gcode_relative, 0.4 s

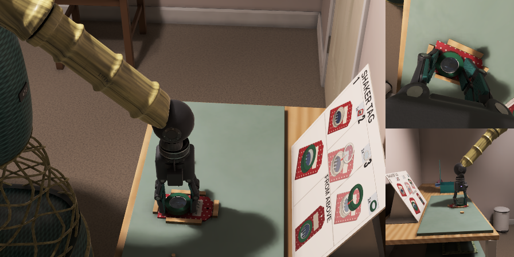R 684 -334 41, 0 1 -100, 99 14 0, 56. Camera 896 -1305 1092, -13 75 -65, 99 15 -3

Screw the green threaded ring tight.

G91 G1 X2.0 Y-4.5 Z0.0 A0.0 B0.0 C0.0 S46.9
